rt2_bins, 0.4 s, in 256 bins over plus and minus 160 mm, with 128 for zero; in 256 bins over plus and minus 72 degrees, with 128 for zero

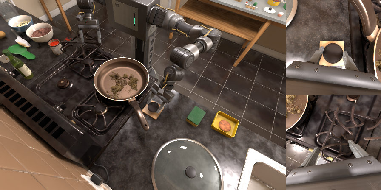R 456 -34 112, 39 25 -89, 53 -85 -1, 95. L 604 516 36, 53 -13 -84, -23 -97 0, 61. Camera 963 651 743, -46 -26 -85, -53 84 3

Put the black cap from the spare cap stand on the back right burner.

0 128 128 128 128 128 128 70 130 121 178 128 128 128 147
